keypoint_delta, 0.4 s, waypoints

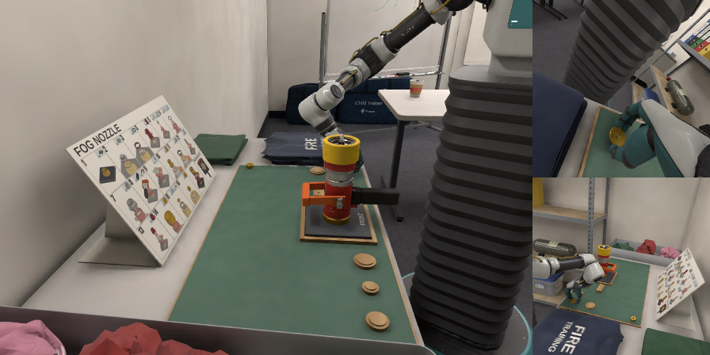R 248 460 1062, 4 100 -1, 93 -4 -37, 29, tips 15 24 124, 24 68 125, 6 68 125, -10 40 62, -21 40 56. Base. Camera 490, -1 42 91, 100 2 0

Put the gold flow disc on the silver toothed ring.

R499491500518500493484502506t501511498i499493498m500495498r500500496l500500497 B500500500
